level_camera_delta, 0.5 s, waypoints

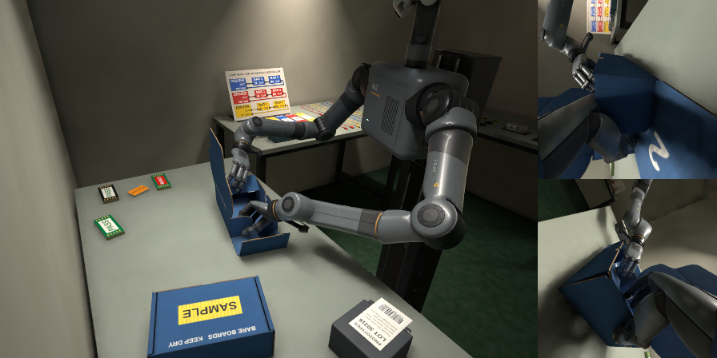R -115 576 1049, -42 81 -40, 32 -28 -91, 50, tips 18 14 124, 27 86 125, 6 76 124, -15 70 121. L -61 622 844, -69 72 -12, 26 9 -96, 0, tips 16 -35 122, 24 -48 123, 6 -48 124, -13 -48 121. Base. Camera 644, 1 46 89, 100 -3 0

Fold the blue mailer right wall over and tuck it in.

R495505499501502510484t500504500i499487500m500496500r500500500 L496503500500500499500t505467483i498522487m500509495r500504498 B500500501
